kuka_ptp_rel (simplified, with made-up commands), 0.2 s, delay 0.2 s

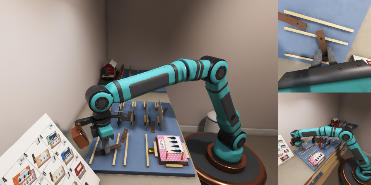R joints 68 30 71 2 84 -1, 392 -800 43, 0 10 -100, 92 38 4, 19. Base. Camera 969 -741 532, -92 10 -38, 9 99 5

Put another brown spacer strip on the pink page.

PTP_REL {A1 -1.78, A2 -4.22, A3 5.56, A4 -0.58, A5 -2.10, A6 6.22}
GRIP(14.3)
